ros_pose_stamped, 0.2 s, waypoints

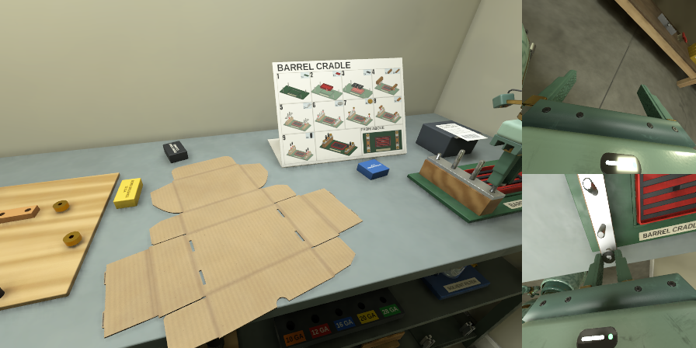R 488 -600 953, -1 0 -100, 1 -100 0, 21. L -113 357 383, -86 -8 -51, -27 91 31, 110. Base. Head -14 34. Camera 224 -22 1234, 80 -20 -56, -25 -97 0
right_pose: {position: {x: 0.4878, y: -0.5995, z: 0.9528}, orientation: {x: 1.000, y: 0.004, z: -0.003, w: 0.001}}
right_gripper: {position: 0.0214}
left_pose: {position: {x: -0.1127, y: 0.3571, z: 0.3834}, orientation: {x: 0.198, y: -0.846, z: -0.068, w: 0.491}}
left_gripper: {position: 0.1100}
base: {forward: 0.0000, left: 0.0000, turn_left: 0.000}
head: {pan: -0.248, tilt: 0.599}

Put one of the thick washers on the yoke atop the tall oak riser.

right_pose: {position: {x: 0.4879, y: -0.5992, z: 0.9474}, orientation: {x: 1.000, y: 0.004, z: -0.002, w: 0.001}}
right_gripper: {position: 0.0004}
left_pose: {position: {x: -0.1126, y: 0.3572, z: 0.3833}, orientation: {x: 0.198, y: -0.846, z: -0.068, w: 0.491}}
base: {forward: 0.0000, left: 0.0001, turn_left: 0.000}
